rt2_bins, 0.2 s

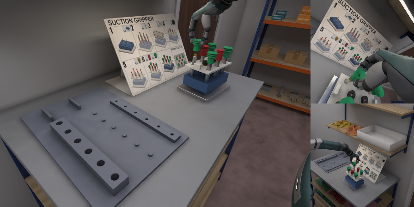R 593 -103 209, 0 0 -100, 98 -22 0, 27, tips 16 24 124, 24 66 125, 7 67 125. Base. Camera 224 507 365, 57 -62 -54, -71 -70 5

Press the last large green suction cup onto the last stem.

0 128 128 126 129 128 127 222 128 128 128 128 128 128 128 128 128 128 128 128
